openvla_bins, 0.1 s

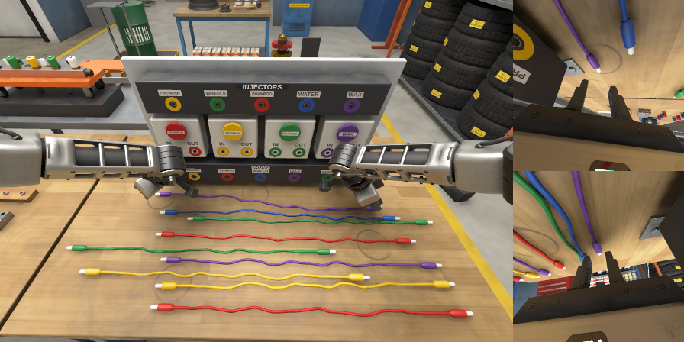R 326 86 635, 61 52 59, -6 -72 69, 26. L -290 43 647, -51 30 81, -56 60 -58, 38. Base. Head 0 46. Camera 555, 0 -70 -72

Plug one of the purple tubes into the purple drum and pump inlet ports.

128 132 131 128 128 128 61 128 128 128 128 128 128 88 128 128 128 128 128
